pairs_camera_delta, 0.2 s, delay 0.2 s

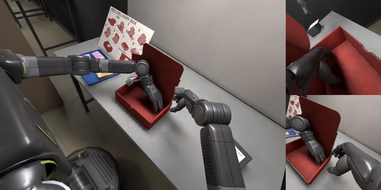R 135 41 577, -43 36 83, 45 -71 55, 43, tips 15 18 125, 20 77 126, 4 76 125, -12 76 121, -28 78 109. L 35 62 751, -13 65 75, -71 -59 39, 84, tips 15 3 124, 21 -97 125, 4 -94 125, -12 -97 121, -28 -98 106. Base. Camera 635, 11 -62 -78

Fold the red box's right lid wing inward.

R: position x=-32 y=-25 z=+7 rotation rx=+0.0 ry=-0.4 rz=-0.1 grip=-2 thumb thumb_x=+0 thumb_y=+0 thumb_z=+0 index index_x=+1 index_y=-3 index_z=+0 middle middle_x=+0 middle_y=+0 middle_z=+0 ring ring_x=+0 ring_y=+0 ring_z=+1 little little_x=+0 little_y=+1 little_z=+0 | L: position x=-3 y=+4 z=+7 rotation rx=+0.6 ry=-1.1 rz=+0.8 grip=+3 thumb thumb_x=+1 thumb_y=-1 thumb_z=+1 index index_x=+0 index_y=-1 index_z=+0 middle middle_x=-1 middle_y=-7 middle_z=+2 ring ring_x=+0 ring_y=+0 ring_z=+0 little little_x=+0 little_y=+0 little_z=+0 | base forward=+0 left=+0 turn_left=+0.0
